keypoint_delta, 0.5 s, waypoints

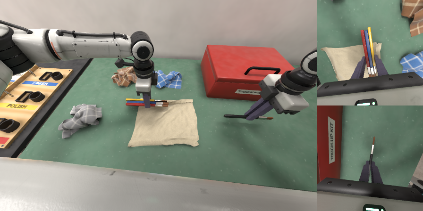R 381 402 235, 0 100 0, -7 0 -100, 9. L -50 417 320, 0 100 0, 5 0 100, 34. Base. Head 6 54. Camera 1267, 0 81 58, 100 0 0

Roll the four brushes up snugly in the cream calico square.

R475491512500499496502499505 L576508466500500495502500504 B500500500
